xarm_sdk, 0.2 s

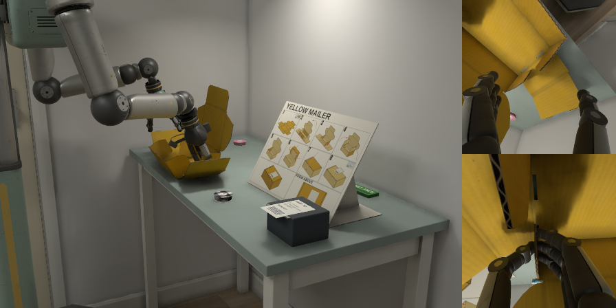R 531 -103 47, 36 -2 -93, 7 100 1, 0, tips 0 -12 144, 23 4 147, 0 3 146, -23 2 146. L 486 153 132, 25 -2 -97, -56 81 -16, 126, tips 0 76 145, 23 -74 147, 0 -74 147, -23 -74 146. Base. Camera -198 -1561 526, 48 84 -27, 87 -49 0
right.set_servo_cartesian([530.6, -102.8, 47.1, 179.6, 21.0, 175.6])
right.set_gripper_position(0)
right.move_thumb(0.0, -11.8, 143.6)
right.move_index(23.0, 3.7, 146.9)
right.move_middle(0.0, 2.9, 146.0)
right.move_ring(-23.0, 2.4, 145.8)
left.set_servo_cartesian([486.2, 153.0, 131.8, -170.4, 11.2, -143.4])
left.set_gripper_position(850)
left.move_thumb(0.0, 75.6, 144.7)
left.move_index(23.0, -73.9, 146.8)
left.move_middle(0.0, -74.0, 146.8)
left.move_ring(-23.0, -73.7, 146.4)
base.move(0.0, 0.0, 0.0)

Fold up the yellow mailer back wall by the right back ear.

right.set_servo_cartesian([528.0, -106.3, 32.4, 179.4, 20.4, 175.5])
right.move_thumb(0.0, 4.0, 136.2)
right.move_index(23.0, -6.6, 141.8)
right.move_middle(0.0, -6.5, 141.8)
right.move_ring(-23.0, -6.6, 141.9)
left.set_servo_cartesian([483.1, 178.7, 127.0, -169.0, 10.1, -134.6])
left.move_thumb(0.0, 75.4, 145.0)
left.move_index(23.0, -73.9, 146.7)
left.move_middle(0.0, -73.7, 147.2)
left.move_ring(-23.0, -73.7, 146.8)
base.move(0.1, 0.0, 0.0)
